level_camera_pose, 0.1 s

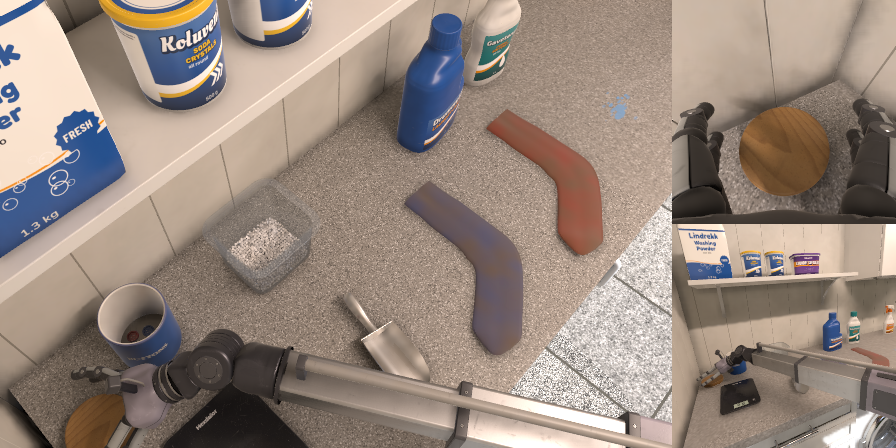R -372 975 240, -84 47 -26, -30 0 95, 126, tips 18 -80 143, 18 79 144, -18 80 143, -18 -80 144. Camera 1946, 1 85 53, 100 -1 0
R407744310416547474470500595126t500500500i500500500m500500500r500500500

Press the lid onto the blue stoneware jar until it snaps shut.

R407747310419552474470500595126t500509504i500489504m500490504r500512505
